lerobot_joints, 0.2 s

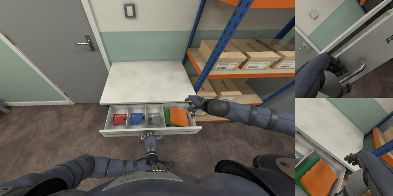R joints 48 80 -76 133 24 -56 74, 433 -300 904, 8 0 -100, 100 -1 8, 96, tips 15 -12 123, 21 106 124, 4 106 125, -12 107 122, -28 101 104. L joints 20 10 -102 93 -49 -92 102, 320 -59 723, 50 -2 -87, -87 5 -50, 27, tips 15 -26 124, 21 -67 125, 4 -68 125, -12 -68 122, -27 -70 109. Torso joints 726. Base. Head -5 52. Camera 125 -7 1431, 61 -5 -79, -9 -100 0
{"right_j1.pos": 47.7, "right_j2.pos": 80.3, "right_j3.pos": -76.1, "right_j4.pos": 133.1, "right_j5.pos": 24.1, "right_j6.pos": -56.5, "right_j7.pos": 73.9, "right_grip.pos": 100, "right_thumb_x.pos": 15.2, "right_thumb_y.pos": -12.1, "right_thumb_z.pos": 123.0, "right_index_x.pos": 21.0, "right_index_y.pos": 105.8, "right_index_z.pos": 124.1, "right_middle_x.pos": 4.1, "right_middle_y.pos": 106.1, "right_middle_z.pos": 125.2, "right_ring_x.pos": -12.4, "right_ring_y.pos": 106.8, "right_ring_z.pos": 121.8, "right_little_x.pos": -27.8, "right_little_y.pos": 101.3, "right_little_z.pos": 103.9, "left_j1.pos": 19.6, "left_j2.pos": 10.1, "left_j3.pos": -102.2, "left_j4.pos": 93.0, "left_j5.pos": -48.9, "left_j6.pos": -91.6, "left_j7.pos": 102.2, "left_grip.pos": 28, "left_thumb_x.pos": 15.1, "left_thumb_y.pos": -26.0, "left_thumb_z.pos": 124.2, "left_index_x.pos": 20.7, "left_index_y.pos": -67.5, "left_index_z.pos": 125.0, "left_middle_x.pos": 3.8, "left_middle_y.pos": -67.6, "left_middle_z.pos": 124.9, "left_ring_x.pos": -12.2, "left_ring_y.pos": -67.8, "left_ring_z.pos": 121.8, "left_little_x.pos": -27.4, "left_little_y.pos": -70.3, "left_little_z.pos": 109.4, "t1.pos": 726.3, "forward.pos": 0.0, "left.pos": 0.0, "turn_left.pos": 0.0, "pan.pos": -5.0, "tilt.pos": 52.0}

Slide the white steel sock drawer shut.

{"right_j1.pos": 47.9, "right_j2.pos": 81.4, "right_j3.pos": -75.8, "right_j4.pos": 133.6, "right_j5.pos": 24.9, "right_j6.pos": -55.9, "right_j7.pos": 73.4, "right_grip.pos": 100, "right_thumb_x.pos": 15.3, "right_thumb_y.pos": -12.1, "right_thumb_z.pos": 123.1, "right_index_x.pos": 20.9, "right_index_y.pos": 105.9, "right_index_z.pos": 124.5, "right_middle_x.pos": 4.1, "right_middle_y.pos": 106.2, "right_middle_z.pos": 125.2, "right_ring_x.pos": -12.4, "right_ring_y.pos": 106.9, "right_ring_z.pos": 121.8, "right_little_x.pos": -28.5, "right_little_y.pos": 104.2, "right_little_z.pos": 102.1, "left_j1.pos": 19.6, "left_j2.pos": 10.2, "left_j3.pos": -102.2, "left_j4.pos": 92.7, "left_j5.pos": -48.9, "left_j6.pos": -91.4, "left_j7.pos": 102.3, "left_grip.pos": 27, "left_thumb_x.pos": 15.2, "left_thumb_y.pos": -25.8, "left_thumb_z.pos": 124.1, "left_index_x.pos": 20.8, "left_index_y.pos": -68.0, "left_index_z.pos": 124.8, "left_middle_x.pos": 4.3, "left_middle_y.pos": -68.0, "left_middle_z.pos": 124.8, "left_ring_x.pos": -12.3, "left_ring_y.pos": -67.3, "left_ring_z.pos": 121.6, "left_little_x.pos": -27.5, "left_little_y.pos": -70.5, "left_little_z.pos": 109.4, "t1.pos": 726.3, "forward.pos": 0.0, "left.pos": 0.0, "turn_left.pos": 0.0, "pan.pos": -4.9, "tilt.pos": 52.0}
